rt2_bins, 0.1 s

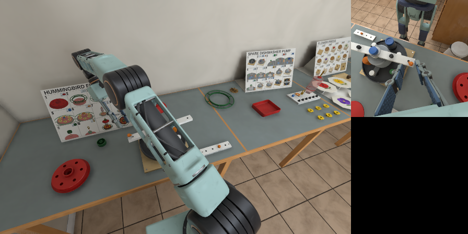R 509 191 240, -51 -27 -81, -59 80 10, 34. Base. Camera -3 110 727, 67 -22 -71, -31 -95 0

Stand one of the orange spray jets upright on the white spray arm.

0 126 130 128 124 130 144 193 128 128 128
